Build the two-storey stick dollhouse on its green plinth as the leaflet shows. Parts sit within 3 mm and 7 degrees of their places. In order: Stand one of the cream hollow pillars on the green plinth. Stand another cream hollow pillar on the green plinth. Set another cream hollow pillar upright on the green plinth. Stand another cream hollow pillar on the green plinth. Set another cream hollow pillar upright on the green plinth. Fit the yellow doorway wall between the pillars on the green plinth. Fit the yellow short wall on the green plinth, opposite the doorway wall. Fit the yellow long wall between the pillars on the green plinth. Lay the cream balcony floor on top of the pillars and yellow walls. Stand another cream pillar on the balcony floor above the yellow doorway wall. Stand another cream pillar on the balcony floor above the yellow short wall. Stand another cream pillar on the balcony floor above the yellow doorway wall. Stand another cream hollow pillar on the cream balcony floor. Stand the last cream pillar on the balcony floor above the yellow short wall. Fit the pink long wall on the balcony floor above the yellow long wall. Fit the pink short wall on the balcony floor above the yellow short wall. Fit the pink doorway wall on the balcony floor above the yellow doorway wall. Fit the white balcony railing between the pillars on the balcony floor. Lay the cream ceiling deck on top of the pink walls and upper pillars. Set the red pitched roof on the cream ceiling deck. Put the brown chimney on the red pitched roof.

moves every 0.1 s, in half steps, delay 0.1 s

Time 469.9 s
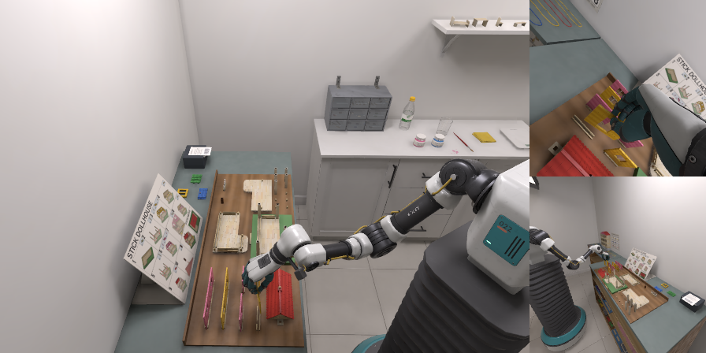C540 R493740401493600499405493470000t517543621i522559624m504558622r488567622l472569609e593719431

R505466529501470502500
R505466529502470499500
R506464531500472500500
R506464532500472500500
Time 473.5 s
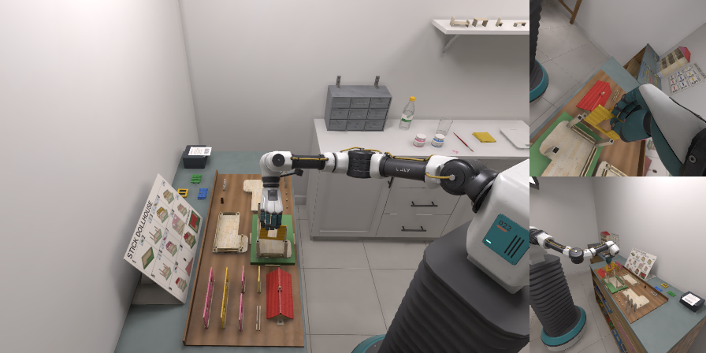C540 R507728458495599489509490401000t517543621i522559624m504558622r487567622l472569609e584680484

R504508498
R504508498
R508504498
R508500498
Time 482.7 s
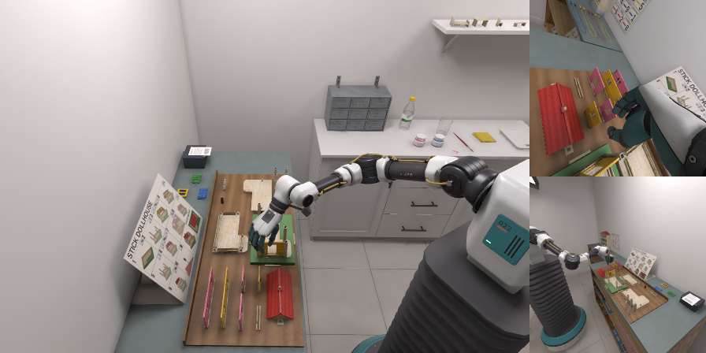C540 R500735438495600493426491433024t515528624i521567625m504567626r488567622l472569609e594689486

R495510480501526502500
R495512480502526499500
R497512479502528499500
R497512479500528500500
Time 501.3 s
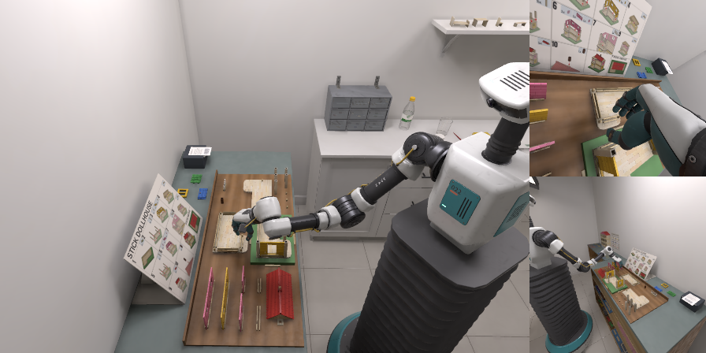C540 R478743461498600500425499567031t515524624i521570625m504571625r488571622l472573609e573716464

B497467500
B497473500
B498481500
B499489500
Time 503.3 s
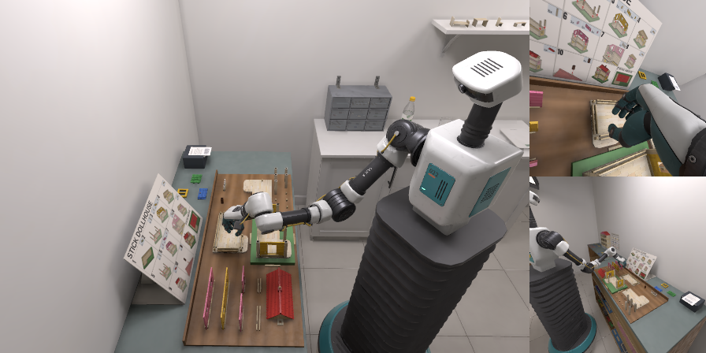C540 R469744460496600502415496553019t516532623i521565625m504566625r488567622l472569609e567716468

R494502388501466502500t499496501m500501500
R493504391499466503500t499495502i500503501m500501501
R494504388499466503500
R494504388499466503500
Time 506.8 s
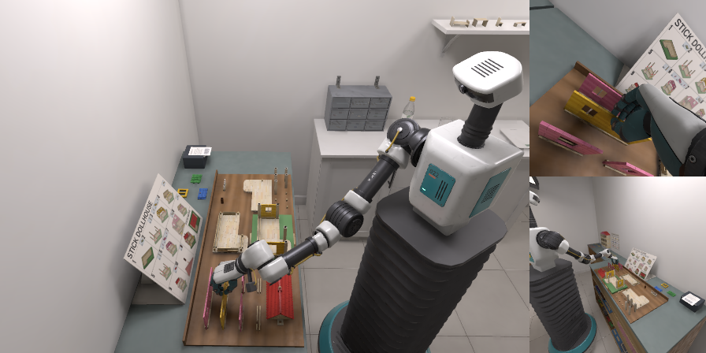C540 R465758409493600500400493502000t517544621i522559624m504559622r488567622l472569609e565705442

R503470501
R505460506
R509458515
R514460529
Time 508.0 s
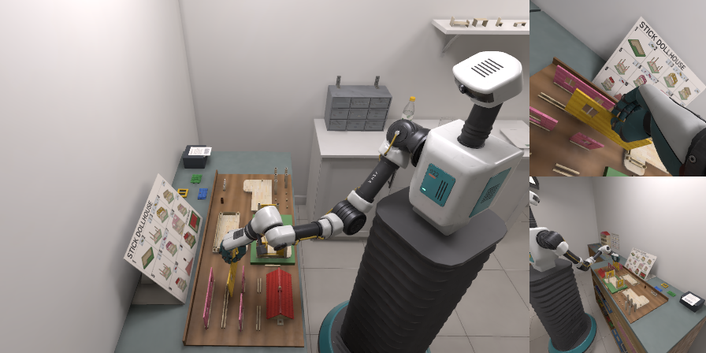C540 R473739432492600501400492501000t517544621i522559624m504558622r488567622l472569609e573718458

R529446575501498502500
R533452580
R535460585503498501500
R539472588502498499500
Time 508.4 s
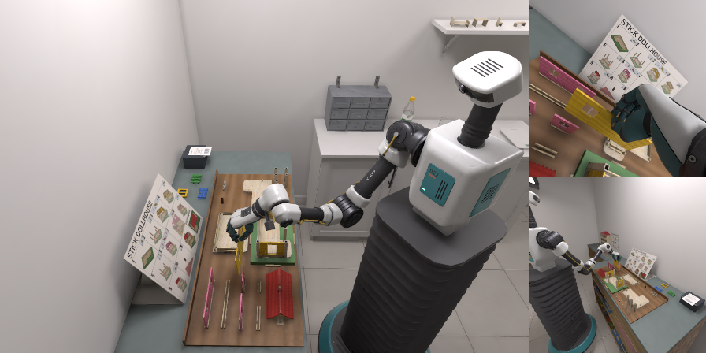C540 R478730446491600501400491500000t517544621i522559624m504558622r488567622l472569609e574721469

R540480590500498500500
R539486583500498500500
R535490574
R532492563500498500500
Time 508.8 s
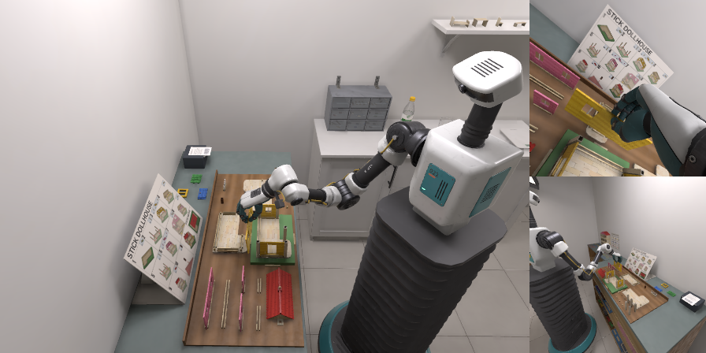C540 R486726465491600501400491499000t517544621i522559624m504558622r488567622l472569609e577721494

R527494553
R524496546502498499500
R519498540502498499500
R514498531500498500500
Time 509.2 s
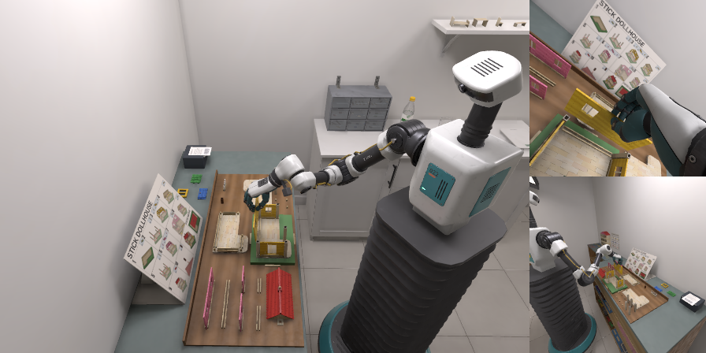C540 R492725477491600502400491497000t517544621i522559624m504558622r488567622l472569609e581713519

R512500521
R507506510
R504508503
R502506499
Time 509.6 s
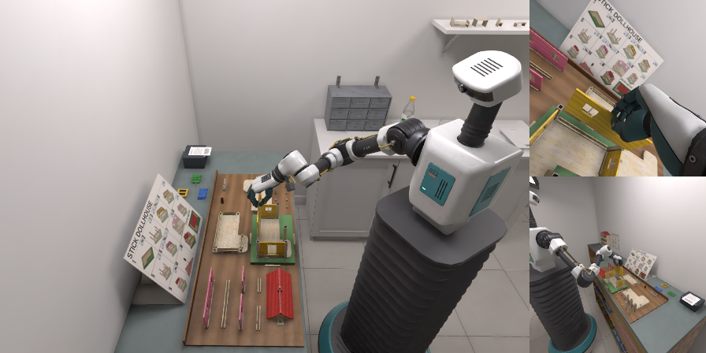C540 R494726482491600501400491496000t517544621i522559624m504558622r488567622l472569609e582702533

hold
hold
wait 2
R500498496
R497498495
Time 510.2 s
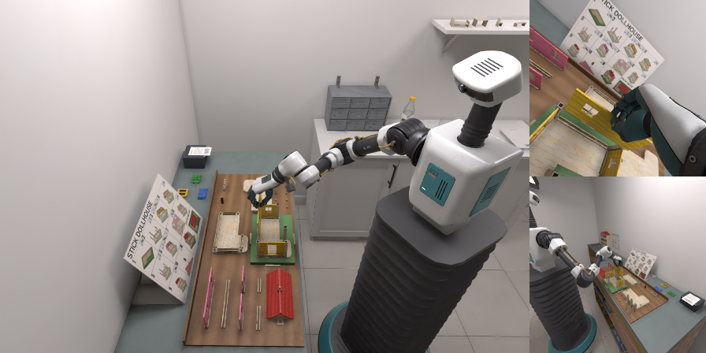C540 R495727483491600501400491496000t517544621i522559624m504558622r488567622l472569609e583703534

R497498495
hold
hold
R501498497500496509500
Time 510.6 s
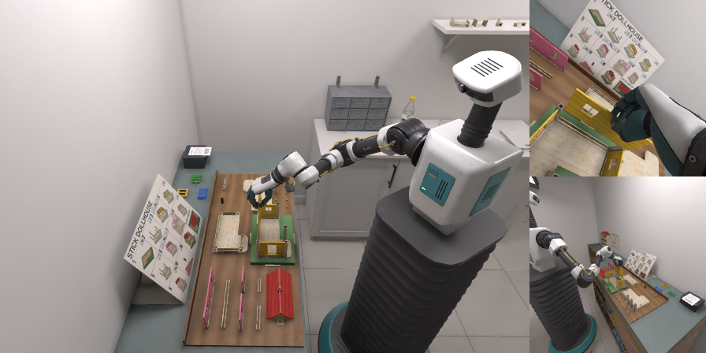C540 R494728482491600501400491496000t517544621i522559624m504558622r488567622l472569609e583704533

R503500496501494517500
R505500496500496513500
hold
hold
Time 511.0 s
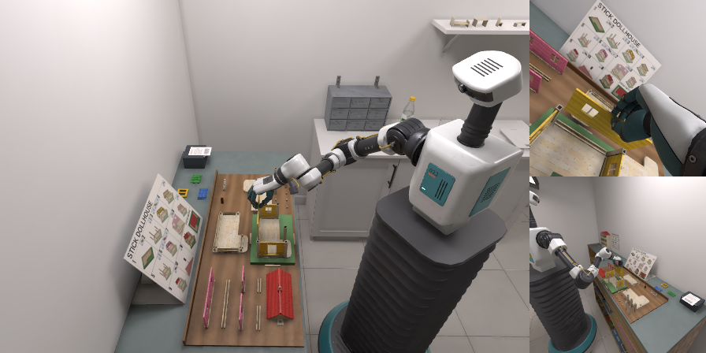C540 R494728482483598501402483494000t517544621i522559624m504558622r488567622l472569609e586702535

hold
R499500498
R499504498
R501508497501498502500
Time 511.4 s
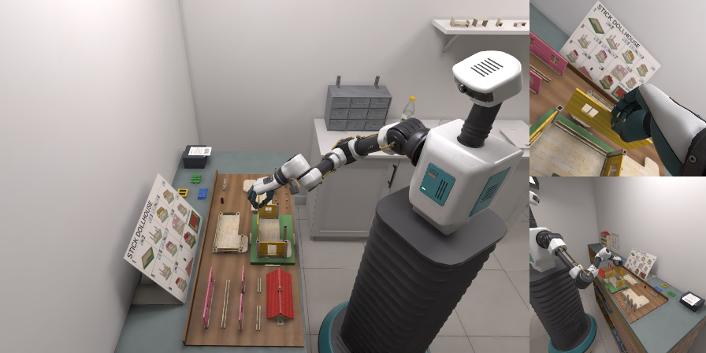C540 R494728482483599501402483494000t517544621i522559624m504558622r488567622l472569609e586702536

R500510496
R501510497
R500508496
R501504493
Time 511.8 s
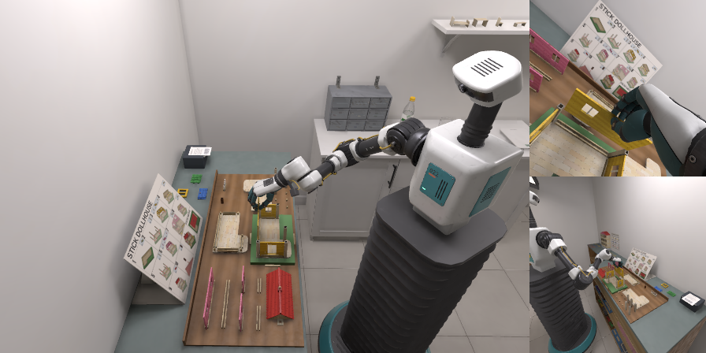C540 R494731482482598501402482493000t517544621i522559624m504558622r488567622l472569609e587704534

R500502491
R499502494497502499500
R500504500
R501506502496500500500
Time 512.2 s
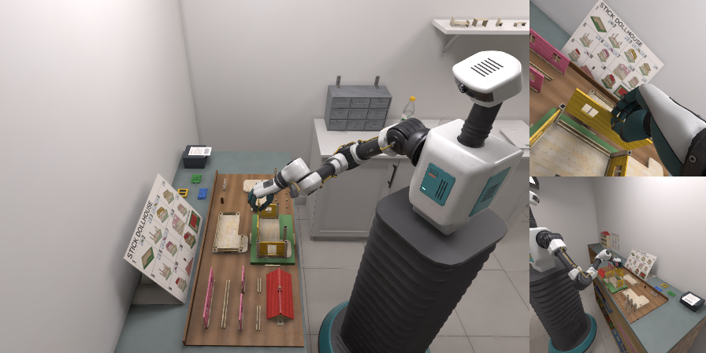C540 R494732481482598500402482494000t517544621i522559624m504558622r488567622l472569609e588707532

R501508502
R502504499496500502500
R501500497498500501500
R501496497
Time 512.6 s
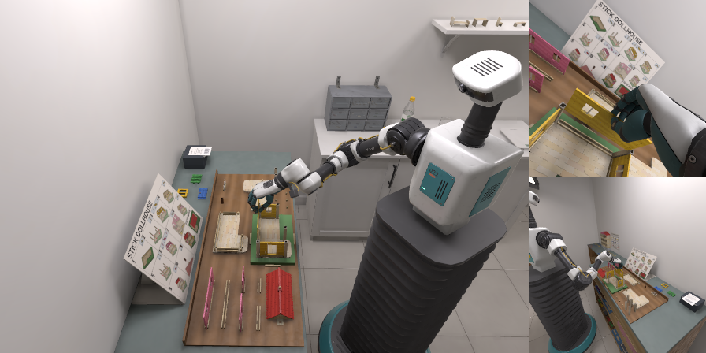C540 R494734482482598497402482494000t517544621i522559624m504558622r488567622l472569609e589705534

hold
hold
R501514497502500499500
R503534496
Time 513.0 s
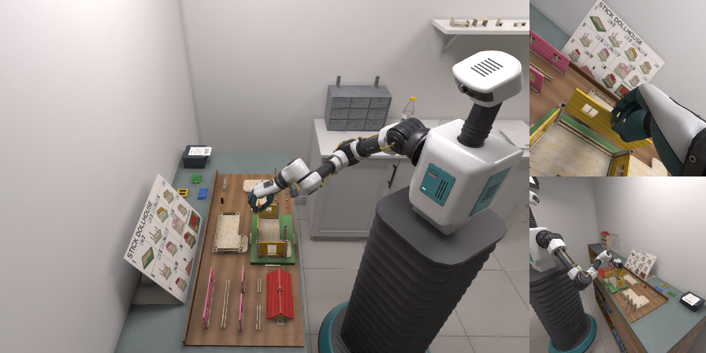C540 R494733482482598497402482494000t517544621i522559624m504558622r488567622l472569609e589704535

R503552496
R501558497
R501552497
R501536497
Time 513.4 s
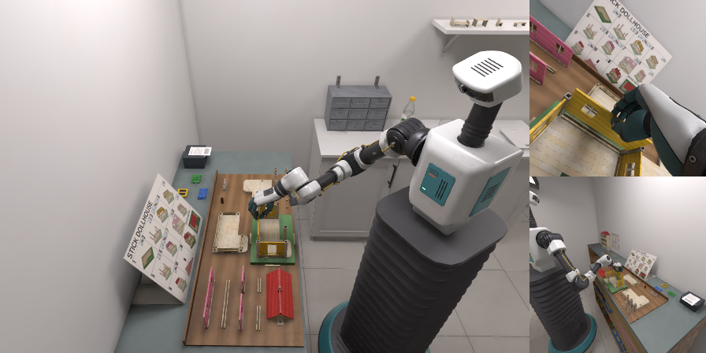C540 R494745482483598498402482494000t517544621i522559624m504558622r488567622l472569609e593712528

R501516497
hold
hold
hold
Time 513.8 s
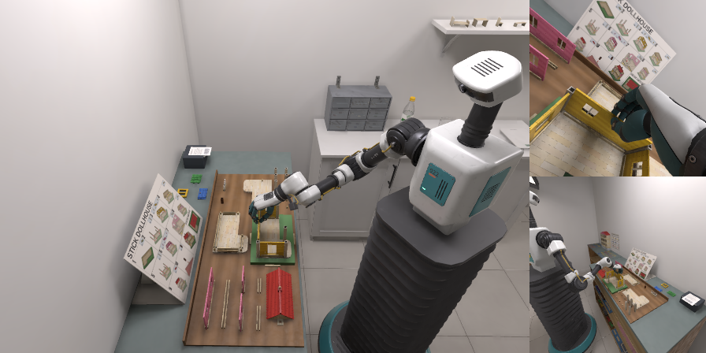C540 R494748482482598498402482494000t517544621i522559624m504558622r488567622l472569609e596715525

R500498500
R500500500502500499500
hold
R499502498
R499502498
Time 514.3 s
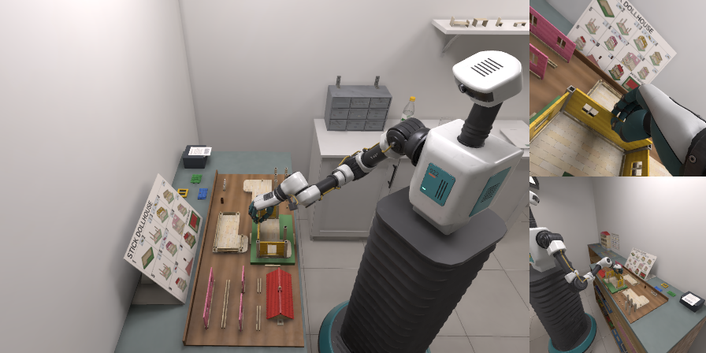C540 R494749482483598499402483494000t517544621i522559624m504558622r488567622l472569609e596715525

R501504497
R501504497
R501504497
R501504497498500501500
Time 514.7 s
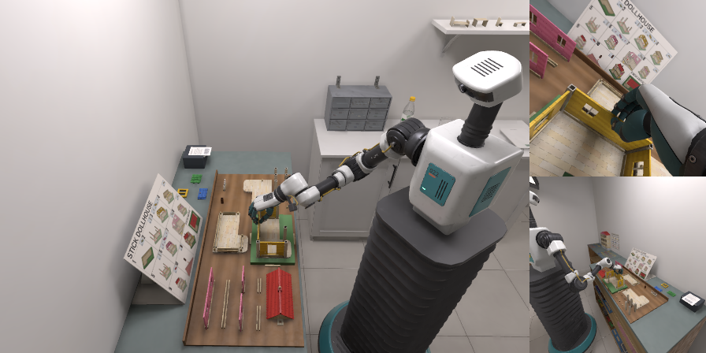C540 R494750482483598499402483494000t517544621i522559624m504558622r488567622l472569609e596716524

R500506500
R500508500497500499500
R502506499
R501502497
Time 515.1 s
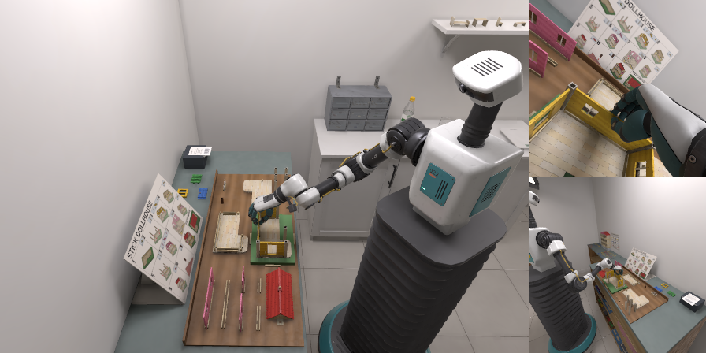C540 R494752482483598497402483494000t517544621i522559624m504558622r488567622l472569609e597716525

R501500497
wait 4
R502500499
hold
hold
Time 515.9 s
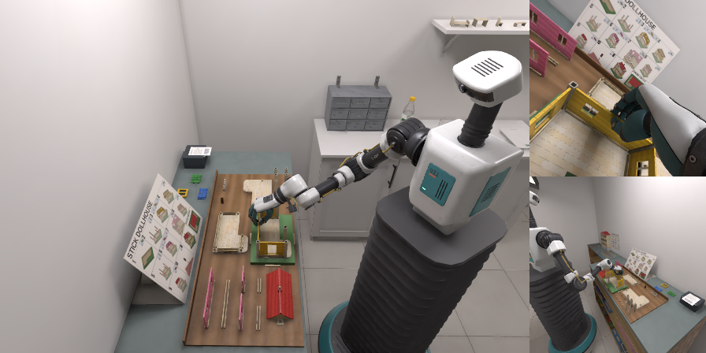C540 R494752482483598497402483494000t517544621i522559624m504558622r488567622l472569609e597716524

R499498498
hold
hold
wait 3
R502496499t500505498i500497499m500498499
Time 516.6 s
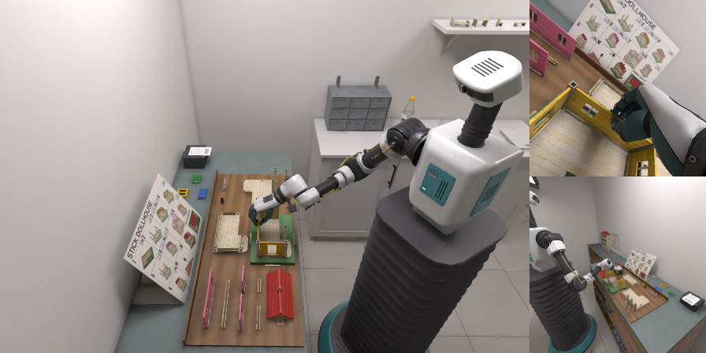C540 R494752483483598497402483494000t517544621i522559624m504558622r488567622l472569609e597716524

Rt500501500i500499500m500499500
R501494497t500498500i500501500m500501500r500502500l500502500
Rt500497500i500504500m500504500r500504500l500504500
Rt499491501i500507500m500508501r500507500l500507500
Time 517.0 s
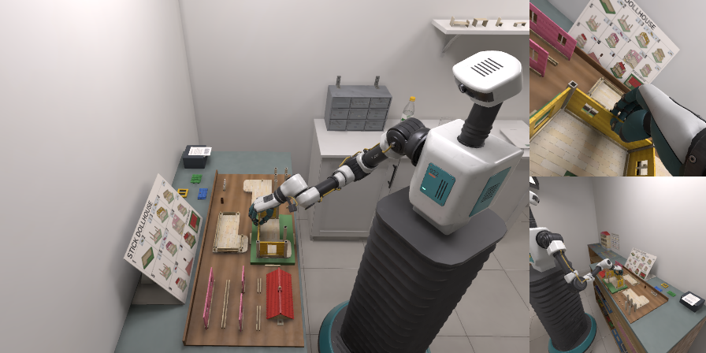C540 R494752483483598497402483494002t517542621i522560624m504559622r488568622l472570609e597716525

Rt499486502i500508501m500509502r500503500l500503500
Rt499486503i499506501r500499500l501500500
Rt499490502m500503502r500498500
Rt499494501i499502500
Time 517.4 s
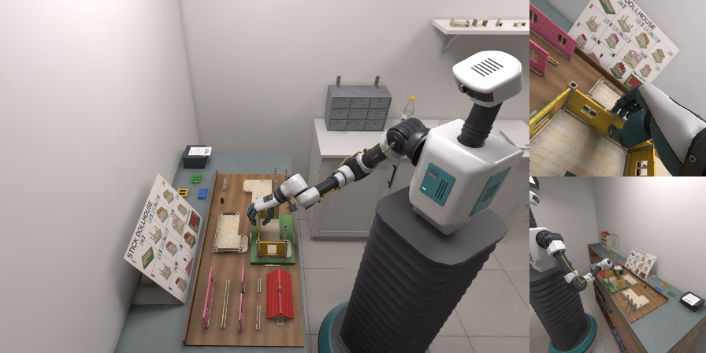C540 R494752483483598497402483494026t516528624i521569625m504569624r488571622l472574610e597716525

R500496500t500495500i500503500m500503501r500502500l500501500
R502484499t500484500i500515500m500515500r500513500l500513500
R501468497t500474500i500526500m500524501r500524500l500523497
R493454499t500471500i500528500m500530501r500526501l500524494
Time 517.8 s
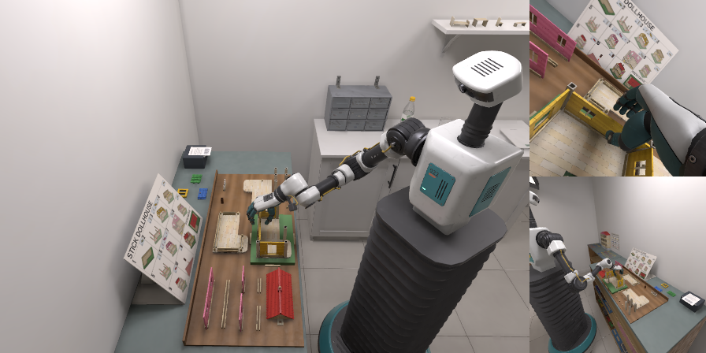C540 R494750483483598497402483494049t515515624i521579626m504579625r487580622l472582610e596715526

R482446500501502497500t500478498i500518499m500522499r500519500l500515494
R458456504502502495500i500509498m500512499r500511499l500509495
R435476506501502493500t500496499r500506499
R424496507501504493500
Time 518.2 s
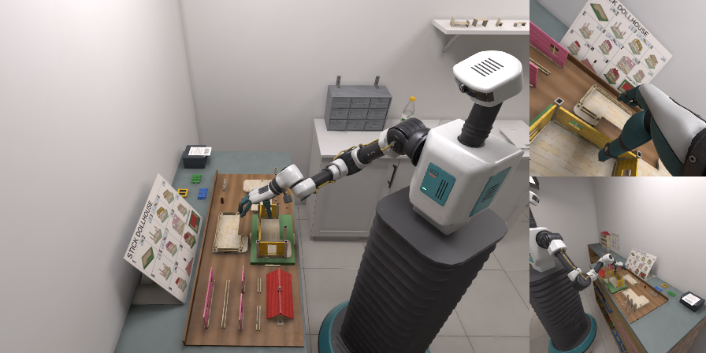C540 R488741484485599498401485495096t515489623i521602626m504606625r487604622l473602603e589711528

R424506507501506493500r500502500l499502499
R435520506502506495500i500504499
R448532507502506495500
R459542506502506495500
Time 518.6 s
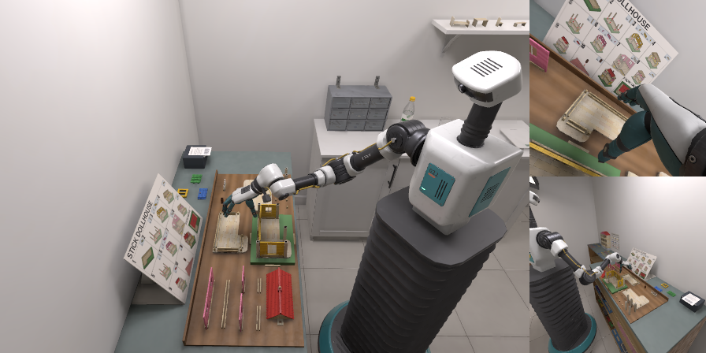C540 R472746486491600499400491499096t515488623i521605624m504606625r487607622l472604602e576714513

R463546506502504495500
R465548505502502495500
R467546505
R471544505501500497500
